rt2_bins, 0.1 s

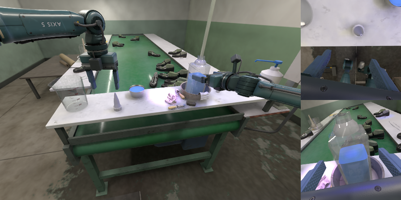R 709 -211 133, 91 37 -21, 38 -93 1, 110. L 541 214 147, 1 0 -100, 4 -100 0, 80. Camera 118 7 374, 83 6 -56, 8 -100 0

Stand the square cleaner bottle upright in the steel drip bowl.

0 125 127 131 128 128 128 0 128 128 128 128 128 128 70
